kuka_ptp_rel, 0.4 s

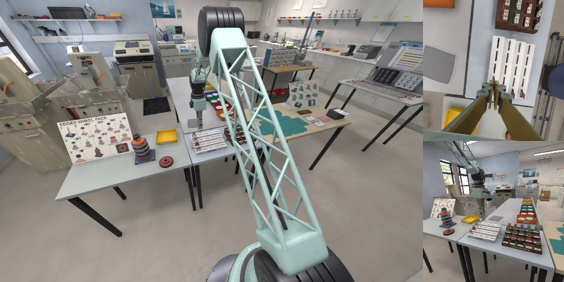R joints 2 51 78 0 50 88, 957 -36 156, 1 -1 -100, -100 1 -1, 2. Torso joints 148. Camera 59 182 787, 72 -25 -65, -33 -94 0

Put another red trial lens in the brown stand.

PTP_REL {A1 4.28, A2 -2.58, A3 2.86, A4 -0.01, A5 -0.32, A6 -4.28}
GRIP(0.0)
